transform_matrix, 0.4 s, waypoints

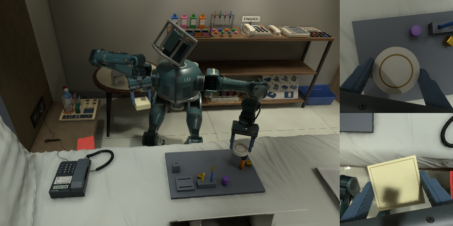R 389 -160 835, 24 12 -96, 46 -89 0, 74. L 581 336 755, 26 -3 -96, -12 -99 0, 73. Base. Camera 1454 69 1547, -81 -6 -59, -10 99 4
right matrix: 0.856 0.458 0.240 0.389 0.443 -0.889 0.118 -0.160 0.267 0.005 -0.964 0.835; gripper: 0.074
left matrix: 0.958 -0.119 0.262 0.581 -0.115 -0.993 -0.030 0.336 0.264 -0.001 -0.965 0.755; gripper: 0.073
base: 0.000 0.000 0.000

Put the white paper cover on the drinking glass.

right matrix: 0.856 0.458 0.241 0.389 0.442 -0.889 0.118 -0.160 0.268 0.005 -0.963 0.835; gripper: 0.072
left matrix: 0.941 -0.231 0.246 0.470 -0.223 -0.973 -0.058 0.238 0.253 0.000 -0.968 0.786; gripper: 0.072
